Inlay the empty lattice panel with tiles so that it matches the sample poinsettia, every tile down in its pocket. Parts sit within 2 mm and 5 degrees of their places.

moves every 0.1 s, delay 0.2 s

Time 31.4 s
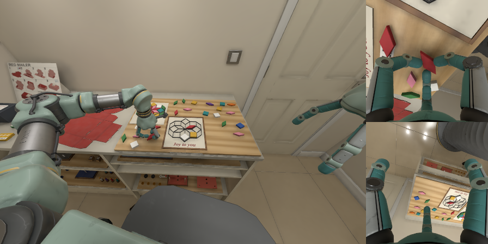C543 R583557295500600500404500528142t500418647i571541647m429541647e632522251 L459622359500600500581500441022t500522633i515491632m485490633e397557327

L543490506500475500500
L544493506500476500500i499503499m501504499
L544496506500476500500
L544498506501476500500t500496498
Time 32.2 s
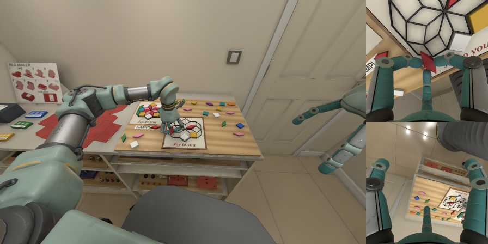C543 R583557295500600500404500528142t500418647i571541647m429541647e632522251 L487618363500600500600500493022t500522633i515491632m485491633e423559339

L535511505500476499500e538515506
L526511503501479500500e528513503
L518508502501483500500
L509504500500489500500
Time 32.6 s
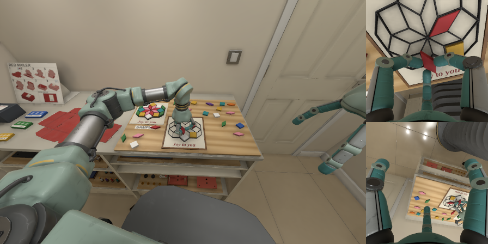C543 R583557295500600500404500528142t500418647i571541647m429541647e632522251 L501621365500600500598500522022t500522633i515491632m485491633e435564341

hold
hold
hold
L498501499501502500500
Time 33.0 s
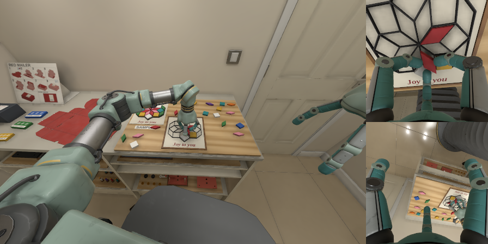C543 R583557295500600500404500528142t500418647i571541647m429541647e632522251 L504623366500600500594500534022t500522633i515491632m485491633e438565341

L498503500501503500500
L498505500
L498506500
L499505499
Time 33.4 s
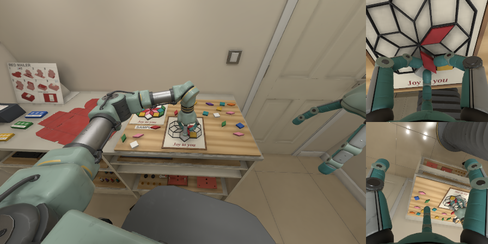C543 R583557295500600500404500528142t500418647i571541647m429541647e632522251 L504624366500600501595500532022t500522633i515491632m485491633e438566341

hold
L499500499
hold
hold
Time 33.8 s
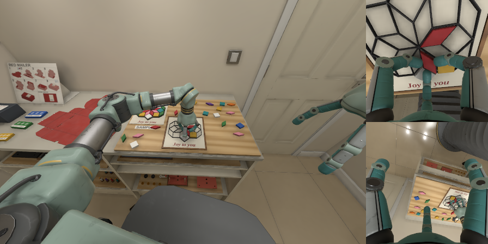C543 R583557295500600500404500528142t500418647i571541647m429541647e632522251 L504625366500600501595500532022t500522633i515491632m485491633e438567341

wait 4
Lt500498499i500501500m501501499
L499498499t500499500i499500500m501500500
L499494499t500502500i501499500m499499500
L497488499t500503500i503498500m497499500
L490483498500501500500t500505500i506497500m494497500
L480481497500502500500t500508500i510495500m490494500
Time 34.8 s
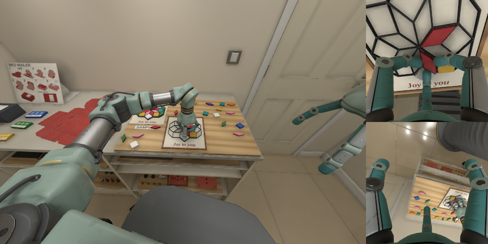C543 R583557295500600500404500528142t500418647i571541647m429541647e632522251 L504624366500600501595500532023t500523633i515490633m485491633e438566341

L464483495500503500500t500505500m492495500
L449487494
L438492493499503500500
L434496493499503500500
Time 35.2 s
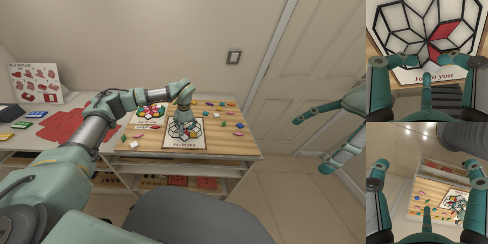C543 R583557295500600500404500528142t500418647i571541647m429541647e632522251 L496619365500600501596500529042t500530633i524486633m476486633e427562340

L432498492499503500500
L432499492500503500500e444499475
L432499492500503500500e445501471
L432500492500503500500
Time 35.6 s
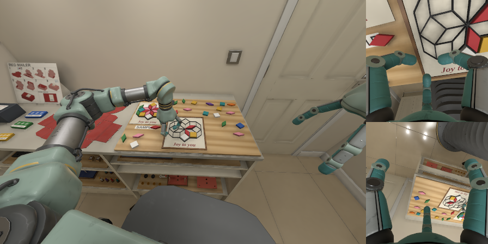C543 R583557295500600500404500528142t500418647i571541647m429541647e632522251 L474618363500600500596500526044t500530633i525485633m475485633e407560332

L432502492500503500500
L433506492500503500500
L433509492500503500500
L434511493500503500500
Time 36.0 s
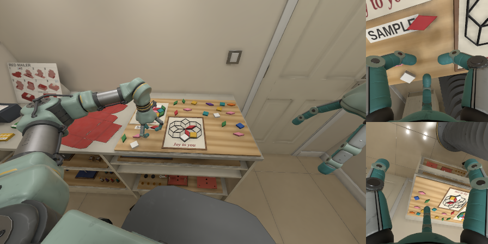C543 R583557295500600500404500528142t500418647i571541647m429541647e632522251 L451619361500600501597499523044t500530633i525485633m475485633e389561321

L439512492499503501500
L446513493500503501500
L459511495500503500500
L472508496500502500500
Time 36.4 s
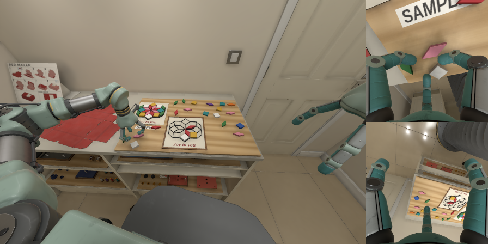C543 R583557295500600500404500528142t500418647i571541647m429541647e633522251 L429623359500600500598500519044t500530633i525485633m475485633e377560308

L485504498
hold
hold
hold
